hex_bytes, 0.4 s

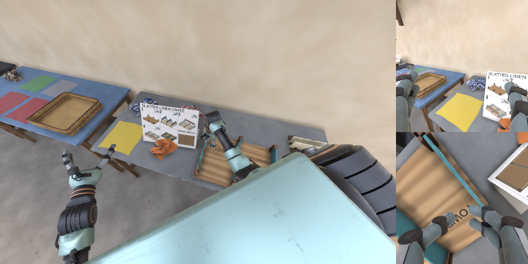R 69 728 428, 0 100 1, -59 -1 81, 20, tips 0 -19 146, 12 18 146, -12 18 146. L -420 469 237, -32 5 95, 94 17 31, 126, tips 0 75 145, 12 -74 147, -12 -74 147. Base. Head -25 55. Camera 903, 0 82 57, 100 0 0

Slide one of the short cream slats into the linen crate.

79877673880B7FFB8DD63800800800800800800800800800800800800800800800000800800800800800800800800800800800800800800
